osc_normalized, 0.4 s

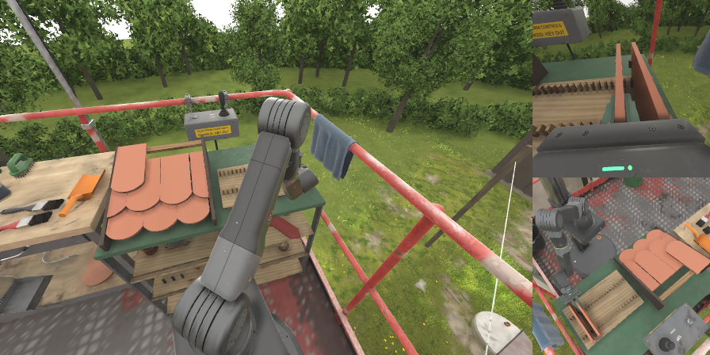R 528 -492 109, 90 -19 -38, -21 -98 0, 12. Base. Camera -94 -43 693, 67 -36 -65, -47 -88 0

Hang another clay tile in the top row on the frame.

[0.007, 0.024, 0.349, -0.041, -0.018, 0.009, 1.00, 0.000, 0.000, 0.000]
